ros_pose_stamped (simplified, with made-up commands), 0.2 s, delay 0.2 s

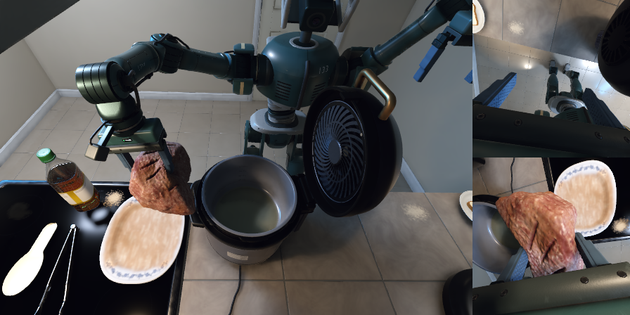R 536 -431 1273, 6 14 -99, 0 -99 -14, 74. L 387 228 1435, 0 0 -100, 0 -100 0, 110. Camera 855 -252 1684, -65 3 -76, 0 100 3
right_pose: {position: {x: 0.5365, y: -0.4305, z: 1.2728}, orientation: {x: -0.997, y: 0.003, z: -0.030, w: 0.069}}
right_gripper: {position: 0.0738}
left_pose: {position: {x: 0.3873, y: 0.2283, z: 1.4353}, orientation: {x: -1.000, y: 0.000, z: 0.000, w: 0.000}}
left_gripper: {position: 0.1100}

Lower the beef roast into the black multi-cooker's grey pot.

right_pose: {position: {x: 0.5287, y: -0.3280, z: 1.2783}, orientation: {x: -0.998, y: 0.001, z: -0.017, w: 0.067}}
right_gripper: {position: 0.0646}
left_pose: {position: {x: 0.3864, y: 0.2291, z: 1.4355}, orientation: {x: -1.000, y: 0.000, z: 0.000, w: 0.000}}
